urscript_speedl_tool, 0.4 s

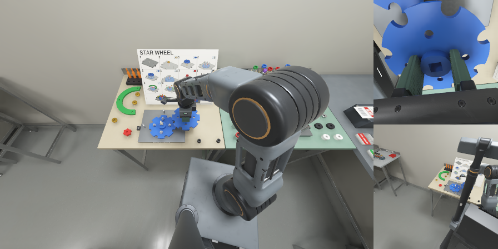R -4 539 362, 1 100 0, 0 0 100, 41. Base. Head 12 60. Camera 638, 0 87 50, 100 0 0

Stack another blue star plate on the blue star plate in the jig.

speedl(in_tool([0.215, -0.039, -0.043, 0.00, 0.00, 0.00]), a=5)
rq_move(170)
set_base([0.000, 0.000, 0.000])
set_head([0.00, 0.00])
